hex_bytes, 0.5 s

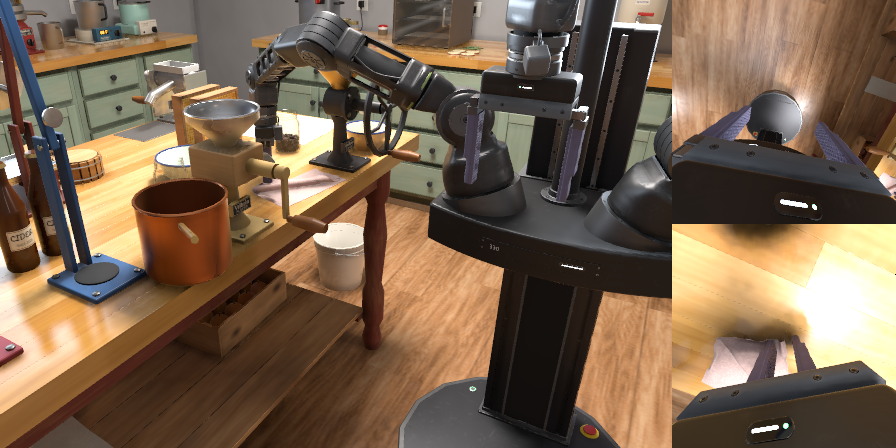R -185 553 1398, 1 100 -7, -8 7 99, 28. L 239 281 689, 0 100 0, -86 0 51, 110. Camera 1427, 0 45 89, 100 0 0

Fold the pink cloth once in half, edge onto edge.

8018047FA800800800FF1800800800800800800000
